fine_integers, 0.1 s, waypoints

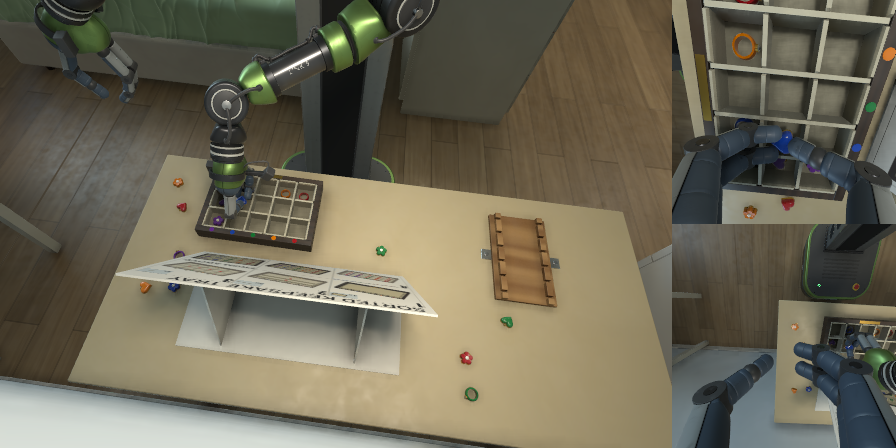R 323 -381 253, 0 0 -100, -13 99 0, 22, tips 0 -20 146, 12 19 146, -12 19 146. L 390 -175 34, -3 0 -100, 100 -2 -3, 7, tips 0 12 129, 12 -11 131, -12 -12 131. Base. Camera 797 56 730, -48 -3 -88, -11 99 3
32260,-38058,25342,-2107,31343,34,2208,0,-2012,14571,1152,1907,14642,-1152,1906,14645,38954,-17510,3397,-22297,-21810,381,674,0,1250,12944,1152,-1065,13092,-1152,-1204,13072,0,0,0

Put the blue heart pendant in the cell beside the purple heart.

32258,-38052,25347,-1895,31357,23,2218,0,-1958,14574,1152,1917,14637,-1151,1916,14640,38978,-17571,3200,-22310,-21816,389,0,0,846,12731,1151,-716,12889,-1151,-854,12874,8,-4,0
